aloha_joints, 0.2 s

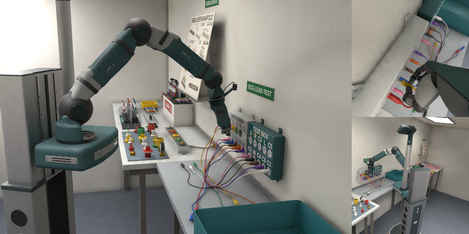R joints -37 35 91 40 114, 533 392 188, 0 69 -72, 29 -69 -66, 0, tips 18 35 106, 20 56 108, 7 45 63. Torso joints 673. Base. Camera 652 -1091 575, -21 95 -22, 98 22 0
[-0.651, 0.618, 1.590, 0.705, 1.997, 0.00, 0.018, 0.035, 0.106, 0.020, 0.056, 0.108, 0.007, 0.045, 0.063, 0.673, 0.000, 0.000, 0.000]

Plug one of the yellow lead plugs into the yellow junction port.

[-0.650, 0.634, 1.559, 0.718, 1.998, 0.00, 0.020, 0.048, 0.099, 0.022, 0.042, 0.099, 0.007, 0.045, 0.064, 0.673, 0.000, 0.000, 0.000]
